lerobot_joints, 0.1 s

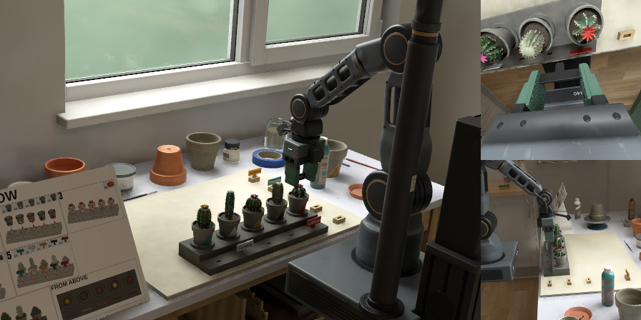R joints 3 -3 135 -1 45 -3, 361 -17 173, 4 -1 -100, 1 -100 1, 51. Torso joints 434. Base. Camera -789 1238 846, 69 -63 -35, -65 -75 7
{"j1.pos": 2.9, "j2.pos": -2.5, "j3.pos": 135.2, "j4.pos": -0.6, "j5.pos": 45.2, "j6.pos": -2.8, "grip.pos": 54, "t1.pos": 433.8, "forward.pos": 0.0, "left.pos": 0.0, "turn_left.pos": 0.0}

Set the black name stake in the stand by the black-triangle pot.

{"j1.pos": -1.6, "j2.pos": -0.5, "j3.pos": 141.6, "j4.pos": -0.4, "j5.pos": 37.1, "j6.pos": 1.6, "grip.pos": 44, "t1.pos": 433.7, "forward.pos": 0.0, "left.pos": 0.0, "turn_left.pos": 0.0}
